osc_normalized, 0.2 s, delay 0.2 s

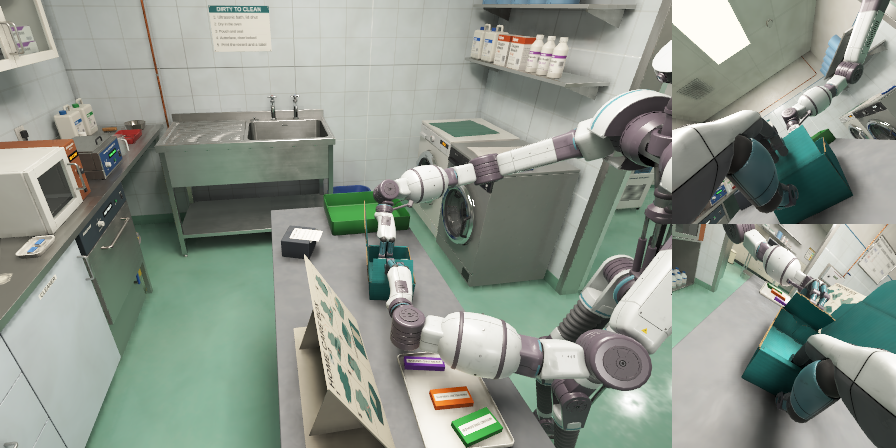R 738 -139 20, 3 12 -99, 5 99 12, 4, tips 22 49 151, 30 73 153, 6 75 154. L 723 103 93, 14 -75 -64, -8 64 -77, 49, tips 21 -24 153, 30 -95 154, 6 -93 155. Base. Camera 823 1061 843, 7 -87 -50, -100 -9 1

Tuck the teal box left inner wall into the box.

[0.000, 0.000, 0.000, 0.000, 0.000, 0.000, 1.00, 0.000, 0.000, 0.000, 0.000, 0.000, 0.000, 0.000, 0.000, 0.000, 0.002, -0.093, -0.035, 0.262, 0.038, -0.035, 0.05, 0.000, 0.000, 0.000, -0.006, -0.003, 0.000, 0.000, 0.000, 0.000, 0.000, 0.000, 0.000]
